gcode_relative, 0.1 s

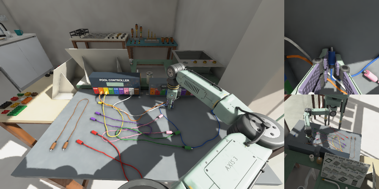R 742 -164 18, 0 -4 -100, -97 25 -1, 13. Base. Camera 241 2 516, 77 2 -63, 2 -100 0

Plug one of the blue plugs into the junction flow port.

G91 G1 X0.7 Y0.1 Z9.3 A0.0 B0.0 C0.0 S0.0
